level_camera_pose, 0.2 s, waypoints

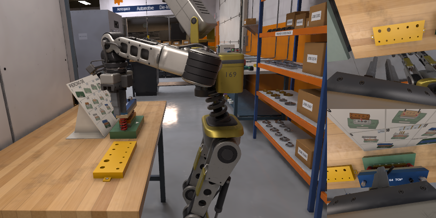R -258 252 1198, 0 100 -1, -7 1 100, 0. L -148 200 773, 0 100 0, 41 0 91, 23. Base. Camera 1283, -1 25 97, 100 4 0
R436563550500600499493501600000 L463550443500600500541500591023 B500500500

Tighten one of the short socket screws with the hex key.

R434563548500600500493500600000 L463550443500600499542501591023
